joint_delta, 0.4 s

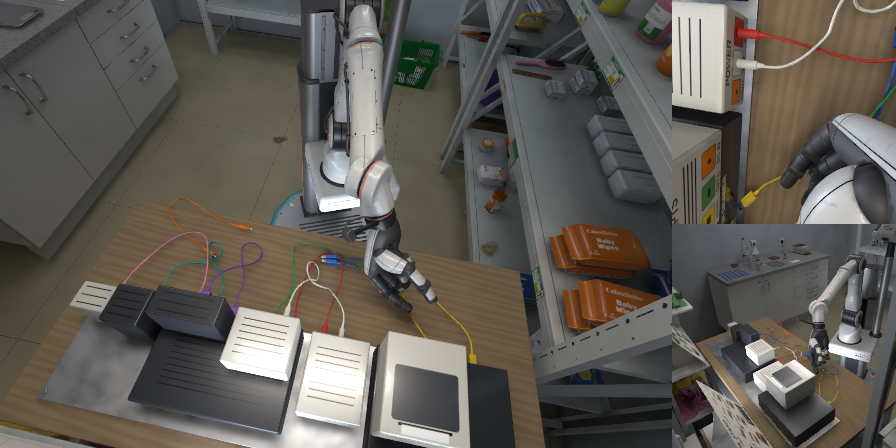R joints 11 -4 119 21 48 98, 648 5 122, 79 53 -31, -20 -26 -94, 44, tips 21 21 177, 22 112 179, 9 62 106, -14 57 94, -30 55 84. Torso joints 343. Base. Camera 866 -269 810, -54 18 -82, 23 97 5

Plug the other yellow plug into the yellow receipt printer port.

R432512444254555618501t500500500i500500500m500500500r500500500l500500500 B500500500
